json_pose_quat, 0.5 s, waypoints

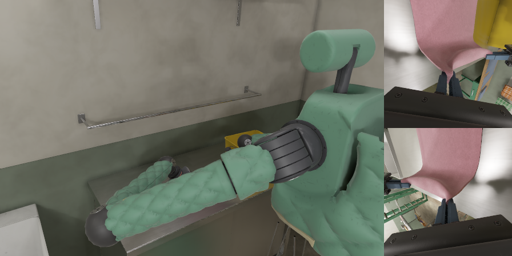R 602 -115 104, -1 64 -77, 12 -76 -63, 3. L 629 102 105, -17 -62 -77, -31 -71 64, 7. Base. Camera -270 881 948, 70 -59 -40, -64 -77 3
{"right": {"position": [0.602, -0.115, 0.104], "rotation": [0.339, -0.939, -0.060, -0.014], "gripper": 0.003}, "left": {"position": [0.629, 0.102, 0.105], "rotation": [0.339, 0.924, -0.178, -0.028], "gripper": 0.007}, "base": [0.000, 0.000, 0.000]}

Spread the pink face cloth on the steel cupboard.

{"right": {"position": [0.550, -0.108, 0.063], "rotation": [0.346, -0.937, -0.049, 0.020], "gripper": 0.000}, "left": {"position": [0.577, 0.109, 0.063], "rotation": [0.341, 0.923, -0.165, -0.064], "gripper": 0.006}}
